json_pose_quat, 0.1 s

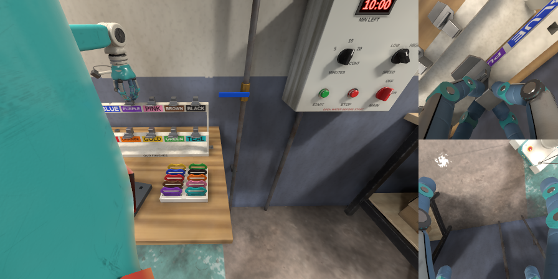R 536 -220 520, 0 0 -100, 0 100 0, 126, tips 0 -73 123, 72 0 123, 0 72 123, -72 0 123. L 219 769 231, 0 2 -100, -82 57 1, 13, tips 0 14 122, 13 0 122, 0 -12 122, -14 0 122. Base. Head 55 35. Camera 126 70 456, 47 67 -57, 82 -57 0
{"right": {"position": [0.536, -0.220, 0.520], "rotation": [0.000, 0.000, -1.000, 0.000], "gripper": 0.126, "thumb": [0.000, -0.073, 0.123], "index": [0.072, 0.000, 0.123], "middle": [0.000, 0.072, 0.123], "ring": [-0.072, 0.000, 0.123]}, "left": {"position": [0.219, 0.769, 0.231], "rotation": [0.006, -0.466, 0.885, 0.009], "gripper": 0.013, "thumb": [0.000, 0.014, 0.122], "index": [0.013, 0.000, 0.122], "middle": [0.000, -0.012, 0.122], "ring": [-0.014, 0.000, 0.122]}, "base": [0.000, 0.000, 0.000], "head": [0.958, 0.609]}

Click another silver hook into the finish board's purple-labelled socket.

{"right": {"position": [0.537, -0.218, 0.520], "rotation": [0.000, 0.000, -1.000, 0.001]}, "left": {"position": [0.216, 0.768, 0.215], "rotation": [0.000, -0.467, 0.884, 0.007], "gripper": 0.000, "thumb": [0.000, -0.017, 0.096], "index": [-0.028, 0.000, 0.079], "middle": [0.000, 0.029, 0.079], "ring": [0.028, 0.000, 0.078]}}
